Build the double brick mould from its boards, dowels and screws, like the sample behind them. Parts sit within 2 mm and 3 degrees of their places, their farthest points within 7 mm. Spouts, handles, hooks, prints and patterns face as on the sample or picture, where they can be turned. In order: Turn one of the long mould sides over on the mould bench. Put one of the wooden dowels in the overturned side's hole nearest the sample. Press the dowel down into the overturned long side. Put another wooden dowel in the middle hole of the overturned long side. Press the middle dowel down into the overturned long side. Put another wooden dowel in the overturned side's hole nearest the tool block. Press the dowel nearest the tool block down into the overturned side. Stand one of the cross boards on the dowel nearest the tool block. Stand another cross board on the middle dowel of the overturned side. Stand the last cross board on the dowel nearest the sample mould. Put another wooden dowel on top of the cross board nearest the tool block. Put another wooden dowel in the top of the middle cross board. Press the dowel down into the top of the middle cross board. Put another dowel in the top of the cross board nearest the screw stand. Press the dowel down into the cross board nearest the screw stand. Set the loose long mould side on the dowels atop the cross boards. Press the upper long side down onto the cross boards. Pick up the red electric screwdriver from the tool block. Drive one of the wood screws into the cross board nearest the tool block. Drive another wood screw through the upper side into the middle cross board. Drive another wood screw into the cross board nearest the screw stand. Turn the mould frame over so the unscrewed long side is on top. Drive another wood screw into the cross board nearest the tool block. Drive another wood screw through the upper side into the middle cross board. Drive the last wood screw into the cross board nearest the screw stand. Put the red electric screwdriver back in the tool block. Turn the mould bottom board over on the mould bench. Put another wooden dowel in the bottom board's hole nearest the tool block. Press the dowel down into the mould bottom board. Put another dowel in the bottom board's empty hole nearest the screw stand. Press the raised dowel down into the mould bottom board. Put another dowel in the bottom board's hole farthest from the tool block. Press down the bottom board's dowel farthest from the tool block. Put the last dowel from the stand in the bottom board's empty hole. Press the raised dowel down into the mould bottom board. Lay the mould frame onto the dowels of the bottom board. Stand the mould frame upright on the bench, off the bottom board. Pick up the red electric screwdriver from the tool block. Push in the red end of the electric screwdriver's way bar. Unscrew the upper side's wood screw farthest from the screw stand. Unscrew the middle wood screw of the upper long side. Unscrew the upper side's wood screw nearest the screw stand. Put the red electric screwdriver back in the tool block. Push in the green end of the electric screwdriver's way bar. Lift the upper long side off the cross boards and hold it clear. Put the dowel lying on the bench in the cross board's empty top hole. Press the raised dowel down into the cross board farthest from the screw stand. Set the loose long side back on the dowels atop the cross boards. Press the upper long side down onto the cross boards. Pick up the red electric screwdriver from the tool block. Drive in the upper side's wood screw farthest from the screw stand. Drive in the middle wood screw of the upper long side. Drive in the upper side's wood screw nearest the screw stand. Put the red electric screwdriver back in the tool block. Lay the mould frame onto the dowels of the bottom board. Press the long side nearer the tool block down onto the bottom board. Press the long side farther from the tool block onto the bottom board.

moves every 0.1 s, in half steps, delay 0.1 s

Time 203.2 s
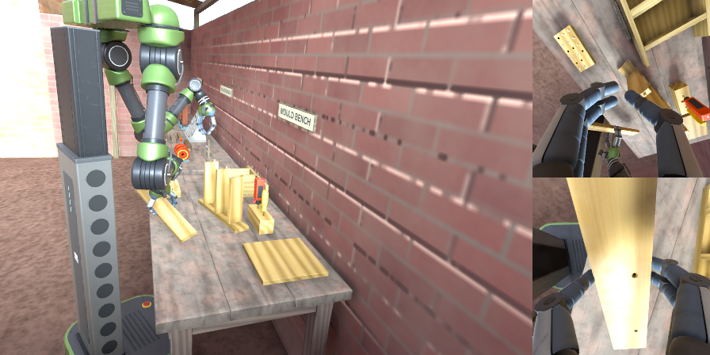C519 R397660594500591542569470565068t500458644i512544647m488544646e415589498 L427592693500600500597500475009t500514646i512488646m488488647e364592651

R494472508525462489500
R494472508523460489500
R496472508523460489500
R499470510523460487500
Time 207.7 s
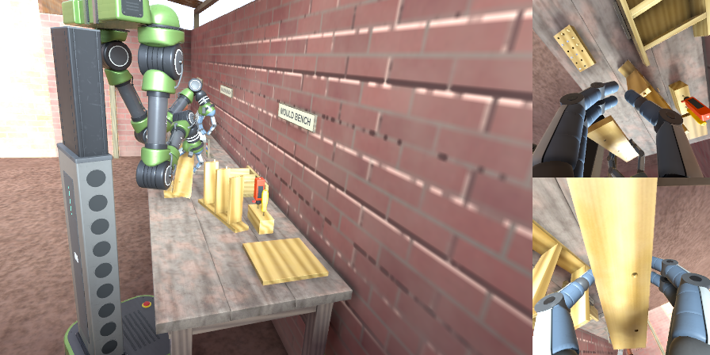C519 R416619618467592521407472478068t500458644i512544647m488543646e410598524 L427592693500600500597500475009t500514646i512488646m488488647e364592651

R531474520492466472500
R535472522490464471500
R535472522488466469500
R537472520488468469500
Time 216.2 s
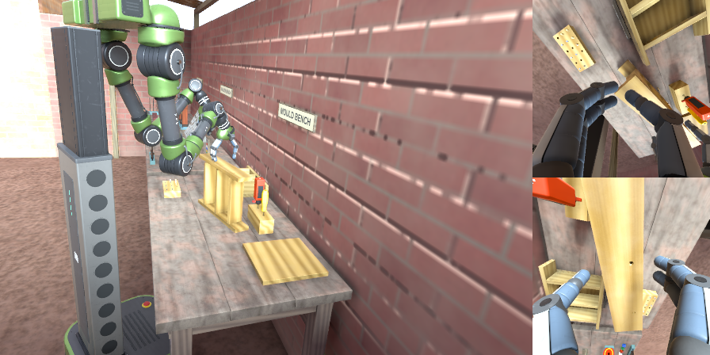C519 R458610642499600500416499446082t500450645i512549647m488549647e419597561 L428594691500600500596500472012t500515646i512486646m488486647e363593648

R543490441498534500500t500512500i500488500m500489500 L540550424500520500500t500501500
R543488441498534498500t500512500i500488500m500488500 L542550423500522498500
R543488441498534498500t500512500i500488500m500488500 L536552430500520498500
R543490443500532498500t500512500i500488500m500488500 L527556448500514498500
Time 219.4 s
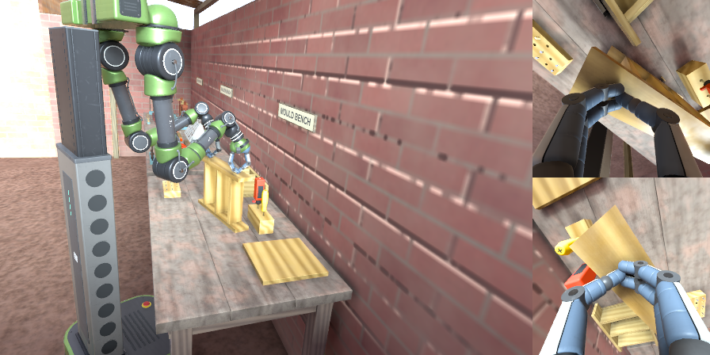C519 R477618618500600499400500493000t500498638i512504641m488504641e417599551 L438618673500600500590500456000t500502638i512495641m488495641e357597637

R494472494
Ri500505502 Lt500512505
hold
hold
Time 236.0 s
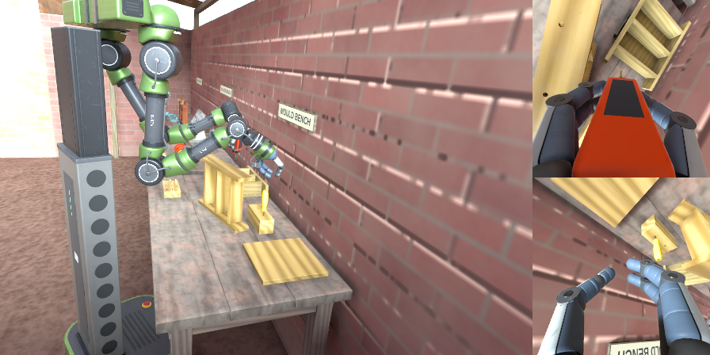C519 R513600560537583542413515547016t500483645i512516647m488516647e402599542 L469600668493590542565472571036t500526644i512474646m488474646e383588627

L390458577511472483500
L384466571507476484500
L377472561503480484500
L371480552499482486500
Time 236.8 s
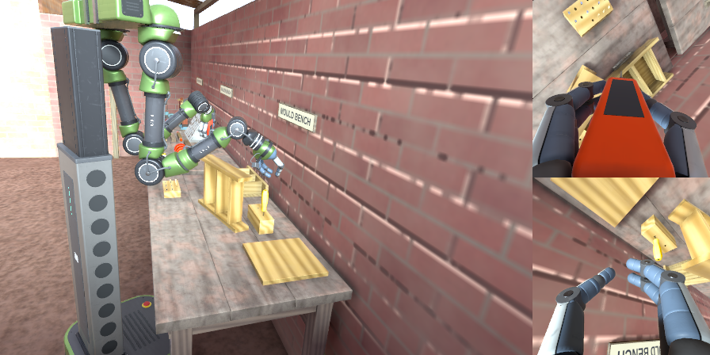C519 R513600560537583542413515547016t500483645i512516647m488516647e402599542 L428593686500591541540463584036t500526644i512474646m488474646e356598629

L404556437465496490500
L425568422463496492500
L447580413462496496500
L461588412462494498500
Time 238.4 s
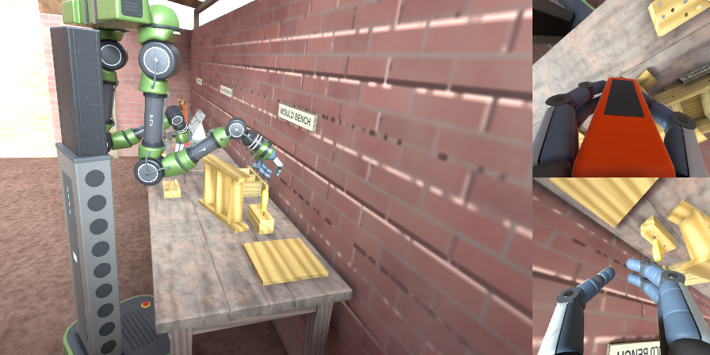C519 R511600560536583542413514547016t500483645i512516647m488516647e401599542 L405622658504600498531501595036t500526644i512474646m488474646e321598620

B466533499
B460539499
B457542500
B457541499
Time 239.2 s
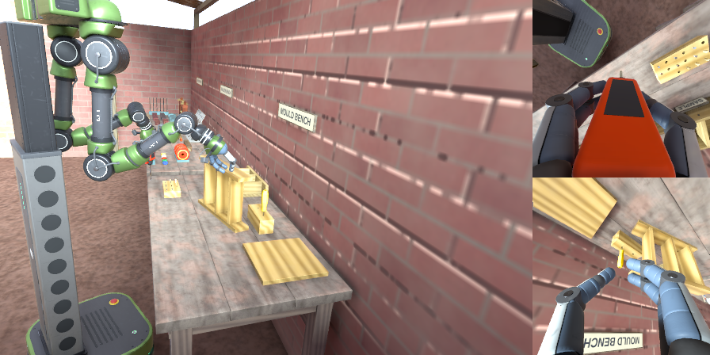C519 R465599561537583542413515547016t500483645i512516647m488516647e356599543 L359621659505600498531500595036t500526644i512474646m488474646e276598621

hold
hold
hold
hold
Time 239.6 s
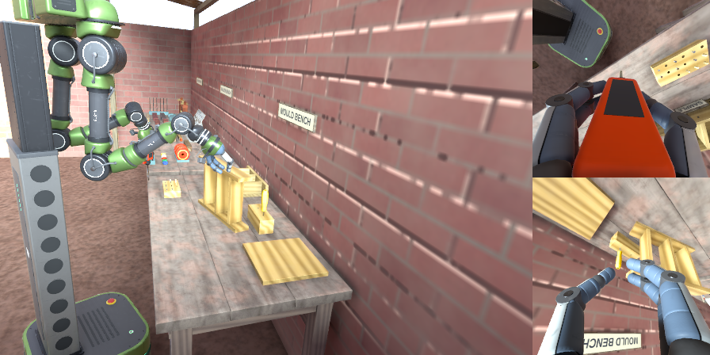C519 R466600561537583542413515547016t500483645i512516647m488516647e355599543 L360622659504600498532501595036t500526644i512474646m488474646e275598622

hold
L494496504 B500500500
L516506533500492500500
L544514568500486500500
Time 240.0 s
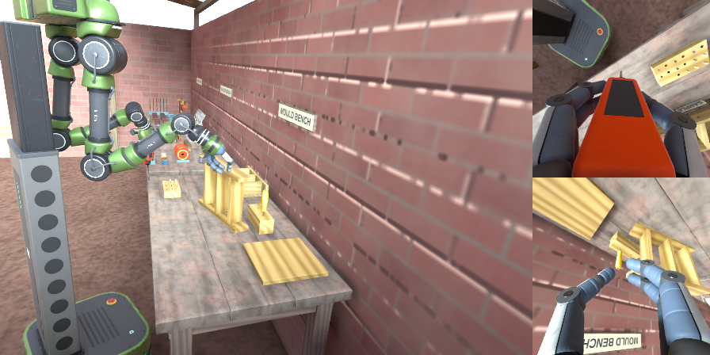C519 R465599561537583542413515547016t500483645i512516647m488516647e355599543 L360622660504600498531501595036t500526644i512474646m488474646e275598621

L561520591500480500500m500528489
L566522598500478500500
L564522600502478500500
L560522599502478500500
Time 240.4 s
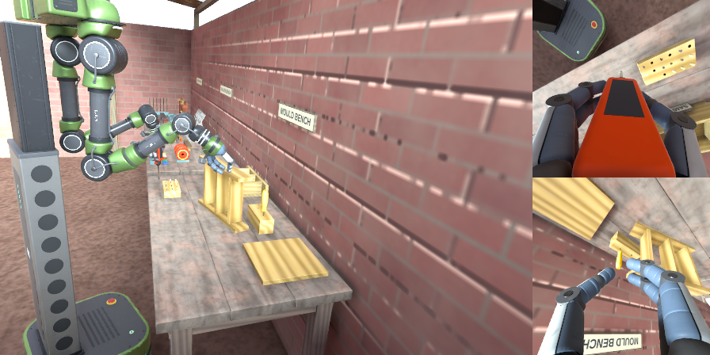C519 R466600561537583542413515547016t500483645i512516647m488516647e355599543 L370626675504600498520502598036t500526644i512474646m488474646e288600625

L553520591502480500500
L547522577502482498500
L535532554502488498500
L520540529
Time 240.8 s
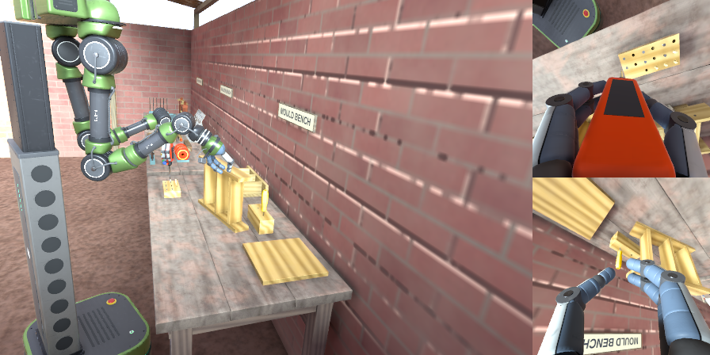C519 R466600561537583542413515547016t500483645i512516647m488516647e355599543 L380630690504600498508501600036t500526644i512474646m488474646e302599632

L507532510
hold
hold
hold
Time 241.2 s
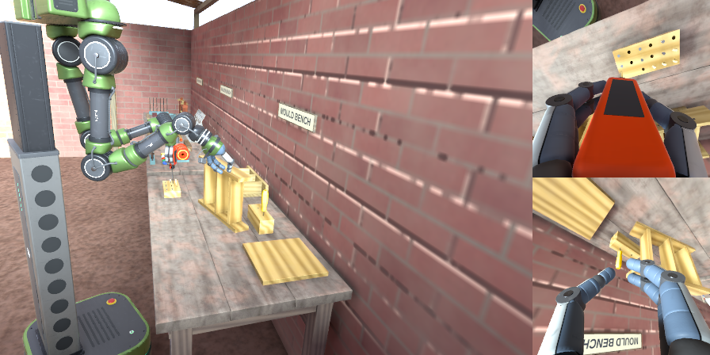C519 R466600561537583542413515547016t500483645i512516647m488516647e355599543 L382636693505600499507501600036t500526644i512474646m488474646e305598634

hold
hold
hold
hold
L500498498
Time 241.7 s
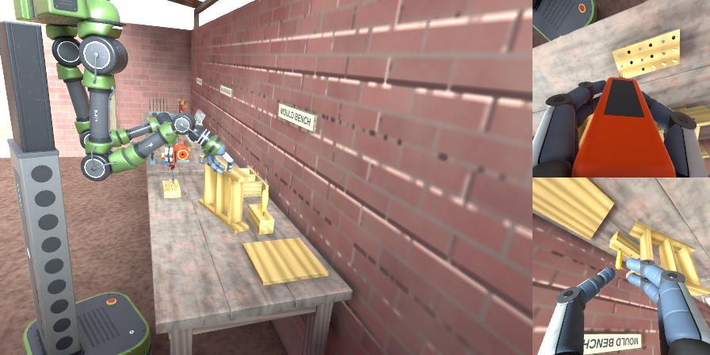C519 R466600561537583542413515547016t500483645i512516647m488516647e355599543 L382636693505600499507501600036t500526644i512474646m488474646e304598634

hold
Lt500469487i500527489
L498496500
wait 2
L500506500500498506500
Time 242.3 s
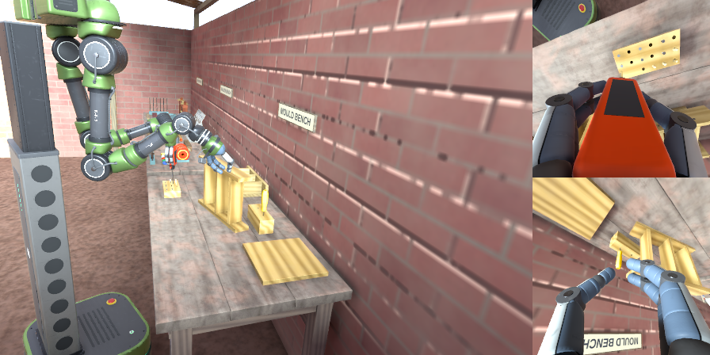C519 R466600561537583542413515547016t500483645i512516647m488516647e355599543 L382636693505600499507501600036t500526644i512474646m488474646e305598634

L504516500501498512500
L504522500
L502522500
L498518500
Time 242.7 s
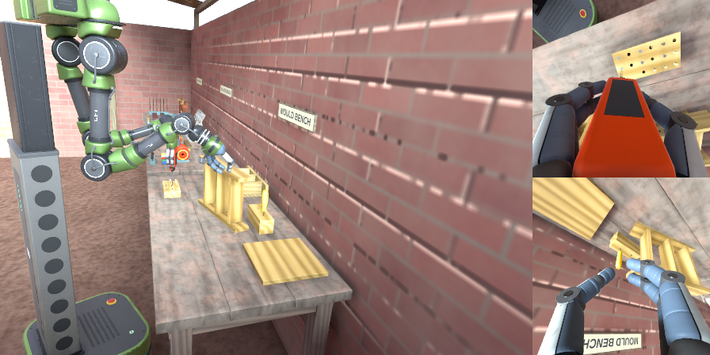C519 R466600561537583542413515547016t500483645i512516647m488516647e355599543 L383640693499600499506501600036t500526644i512474646m488474646e307598635

L496514500
L496512498
L498510498
L498508498
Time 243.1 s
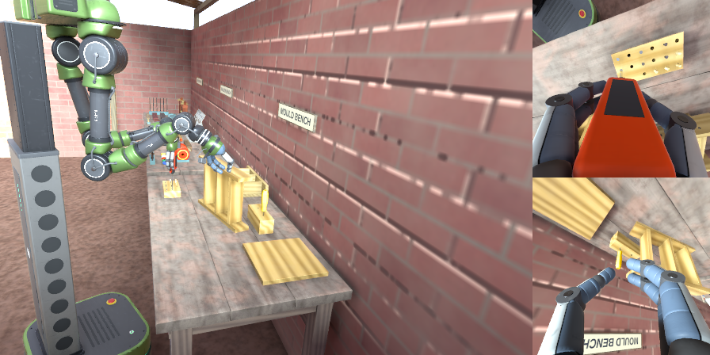C519 R466600561537583542413515547016t500483645i512516647m488516647e355599543 L382642693499600499506501600036t500526644i512474646m488474646e306598635

L498508500
L498508500
L498510498
L498512498
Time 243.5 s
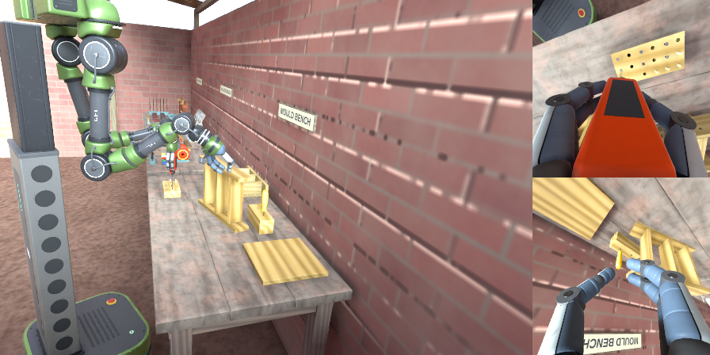C519 R466600561537583542413515547016t500483645i512516647m488516647e355599543 L382643693500600500506500600036t500526644i512474646m488474646e306598634

hold
L496510500
L496502500
L496492498
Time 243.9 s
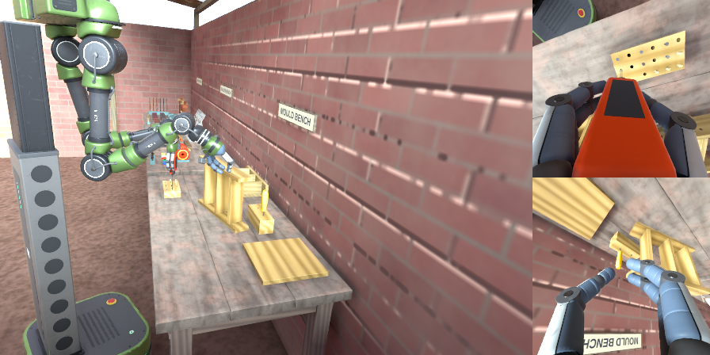C519 R466600561537583542413515547016t500483645i512516647m488516647e355599543 L382644693499600500506500600035t500526644i512474646m488474646e307598635

L496480498
L498466498
L498454498
L498446498
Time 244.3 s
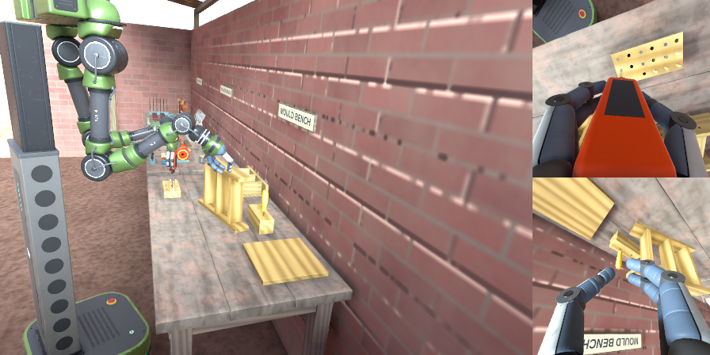C519 R466600562537583542413515547016t500483645i512516647m488516647e355599543 L382641693499600499506501600036t500527644i512474646m488474646e307598635

L498442498
L498440500
L498442500
L498458498
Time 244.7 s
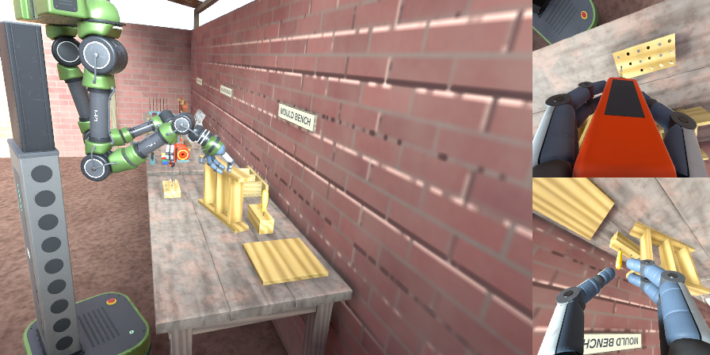C519 R466600561537583542413515547016t500483645i512516647m488516647e355599543 L382631693500600499506501600036t500527644i512474646m488474646e308598635

hold
hold
hold
hold
R497504512506508504500t500492500i500508500m500508500 L508470467500502500500
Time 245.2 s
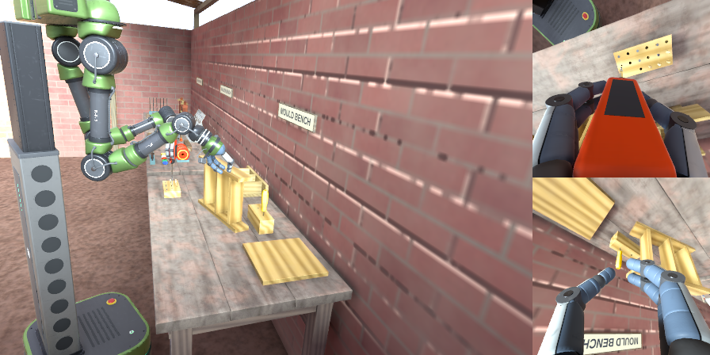C519 R466600561537583542413515547016t500483645i512516647m488516647e355599543 L382628693499600499506501600036t500527644i512474646m488474646e309597636

R496510528510516507500t500487500i500513500m500513500 L520442435500504500500
R492516539515524509500 L533420410502506500500
R492520543515526509500m500507500 L541418405500508500500
R491524547514528507500 L547420405500512500500
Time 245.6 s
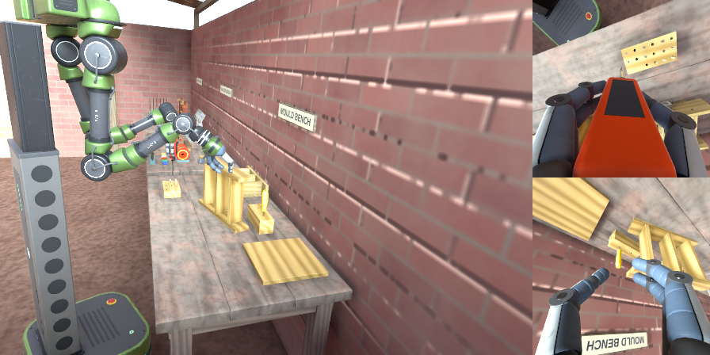C519 R465601565537582543416510554036t500473646i512525647m488526647e355599543 L385620685500600500508500600036t500527644i512474646m488474646e311597635

R491528551514528507500 L553422407498514500500
R489534555514528503500 L561424410500516500500
R489540559512528501500 L567426412500516500500
R490548563512528495500 L571430416500518500500
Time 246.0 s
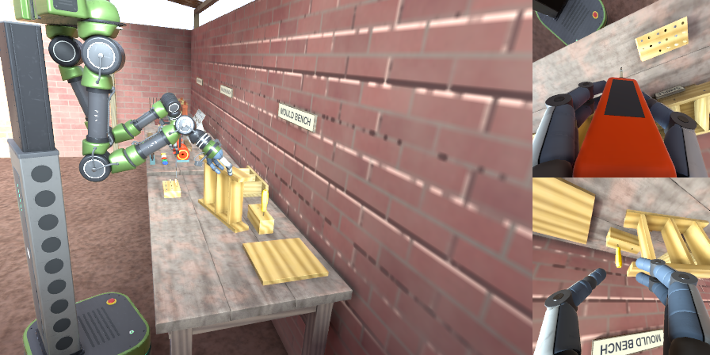C519 R464606574541580544427501568041t500470645i512529647m488528647e353599540 L395607669500600500516500599036t500527644i512474646m488474646e320595633

R490556565512526491500 L575432417498520500500
R488562565511522487500 L581434419498522500500
R488564563511518485500 L584438421498522500500
R488566561511514483500 L588440425500524500500
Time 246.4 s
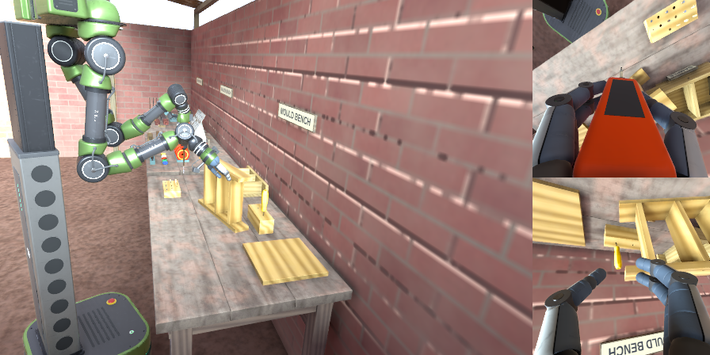C519 R463616585551575541438499579041t500470645i512529647m488528647e351598536 L408596654499600500527500596036t500527644i512474646m488474646e333590630

R487568559511512481500 L590442429500524500500
R487572557513508479500 L594444430500526498500
R489572555513504477500 L596446432498526498500
R489572553513498479500 L598448434498528498500
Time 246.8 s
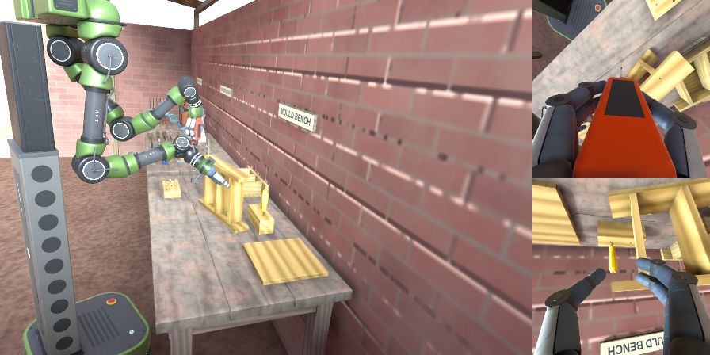C519 R462629597564565542445500584041t500470645i512529647m488528647e351598532 L427585640499600501543500590036t500527644i512474646m488474646e351578624

R489568549513496479500 L600450436500528498500
R490564543513494481500 L603452438500528498500
R492556537513494483500 L605454442500528498500
R493538522 L605456444500528498500
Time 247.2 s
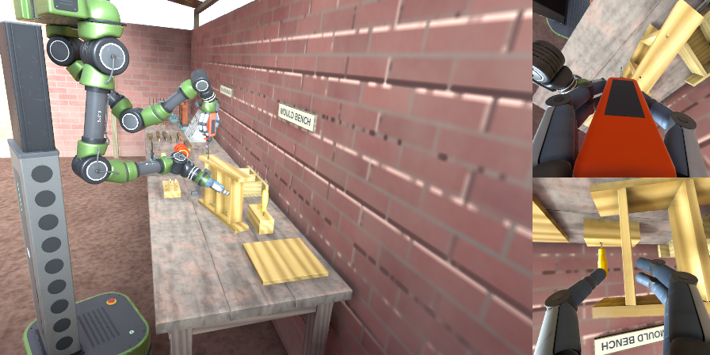C519 R461640605570555547444501583041t500470645i512529647m488528647e353598531 L443578630498600501555500583036t500527644i512474646m488474646e361569620

L605458446500528498500
L603462448500528498500
L596468454498526498500
L570496468498520498500
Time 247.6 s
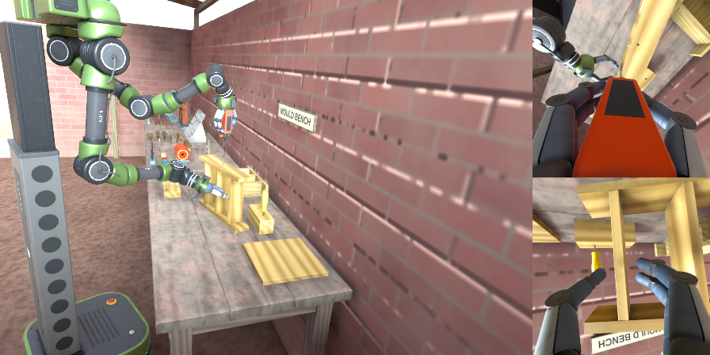C519 R461645608571550550442500582041t500470645i512529647m488528647e354598532 L462572620498600501569501573036t500527644i512474646m488474646e372552616

L541524482
L516532493
L504518500500502496500
hold
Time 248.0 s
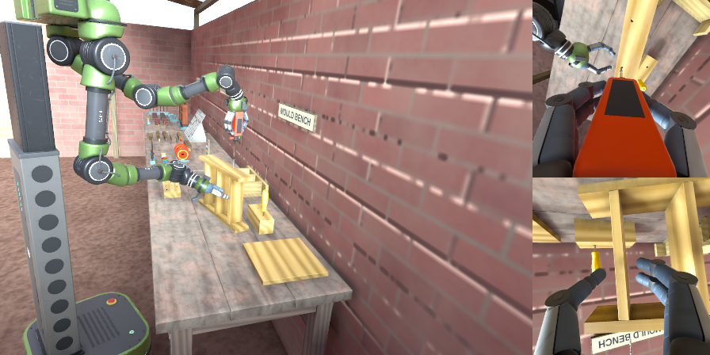C519 R461645608571550550442500582041t500470645i512529647m488528647e354598532 L472574615498600500575501566036t500527644i512474646m488474646e377543614

hold
hold
R498498500
hold
L494494502
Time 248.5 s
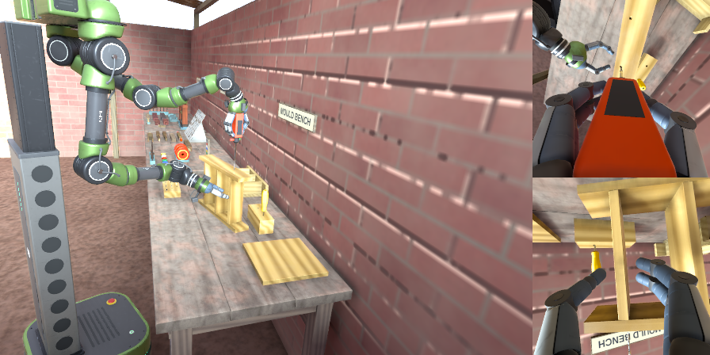C519 R460645608571550550442500582041t500470645i512529647m488528647e354598532 L472575615499600501575500566036t500527644i512474646m488474646e377544614

hold
hold
L494496500
hold
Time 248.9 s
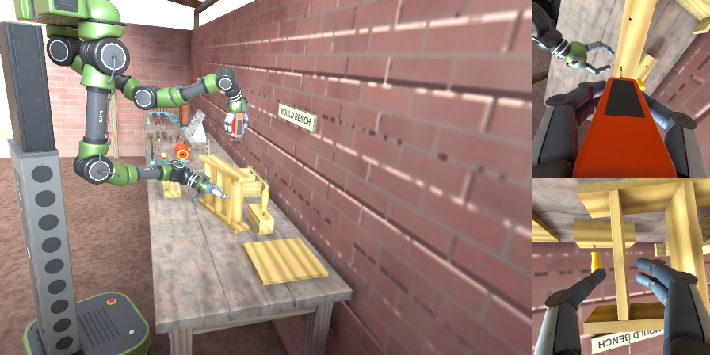C519 R461645608571550550442500582041t500470645i512529647m488528647e354598532 L472574616499600500575500566036t500527644i512474646m488474646e376544615

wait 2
R504502506 L496500498
R511506509 L496506496
R515510513 L496510496
R517512515 L496510498
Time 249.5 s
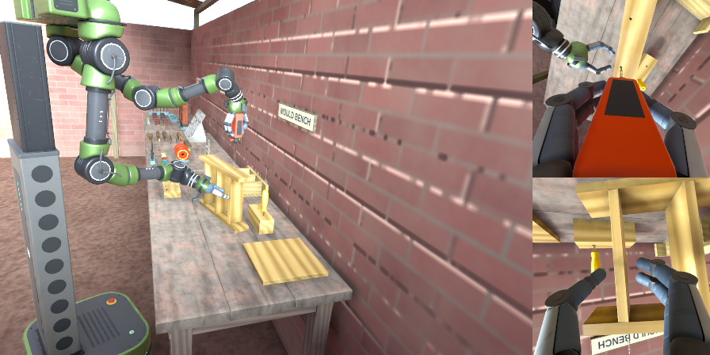C519 R462645608571550550442500582041t500470645i512529647m488528647e355598533 L472575615499600501575500566036t500527644i512474646m488474646e376544614

R517512515 L496510500
R517512515 L496508500
R515512513 L496506500
R515510513 L496504500
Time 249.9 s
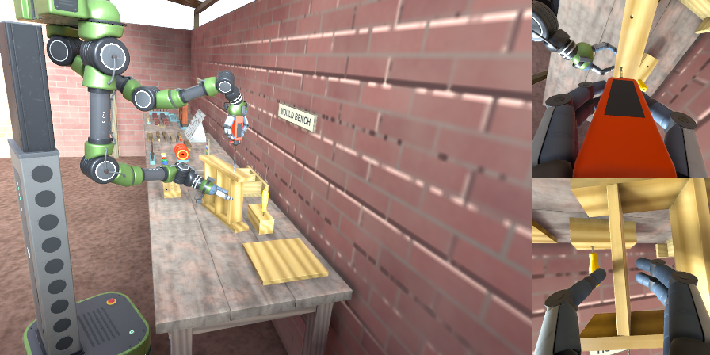C519 R465648611571550550442500582041t500470645i512529647m488528647e358599537 L472578615499600501575500566036t500527644i512474646m488474646e376545614

R513508511 L496504500
R511508509 L496504500
hold
hold
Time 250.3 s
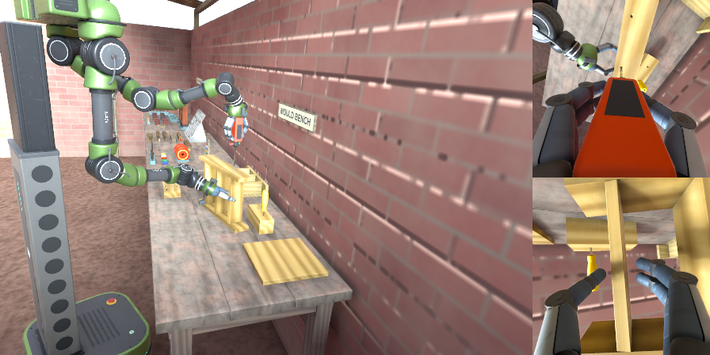C519 R468650613571550550442500582041t500470645i512529647m488528647e360599539 L472579615499600501575500566036t500527644i512474646m488474646e376546614

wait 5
R496496500
Lt500469488m500528488
hold
hold
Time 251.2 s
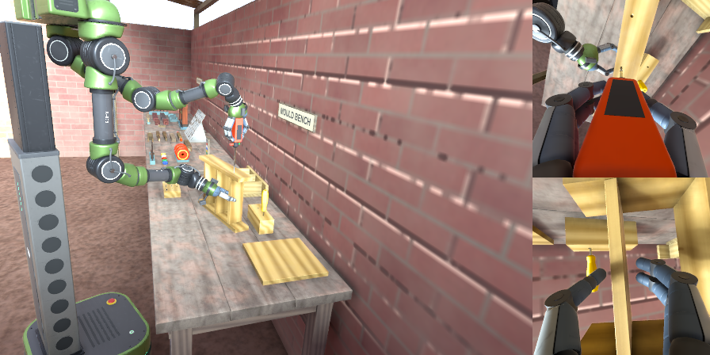C519 R468650613571550550442500582041t500470645i512529647m488528647e361599539 L472580615499600501575500566036t500527644i512474646m488474646e376546614

Rt500504500i500495500m500495500
R498498500t500505500i500494500m500494500
Rt500505500
Rt500505500i500494500m500494500
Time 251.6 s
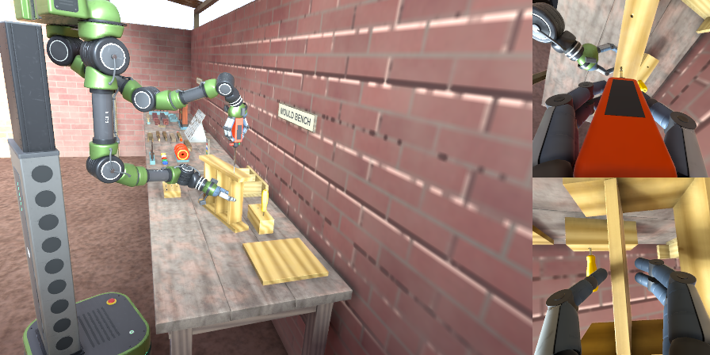C519 R468650613571550550442500582034t500474645i512525647m488524647e361599539 L472580615499600501575500566036t500527645i512474646m488474646e376546614

Rt500505500i500494500m500494500
Rt500505500i500494500m500494500
Rt500505500i500494500m500494500
Rt500505500i500494500m500494500
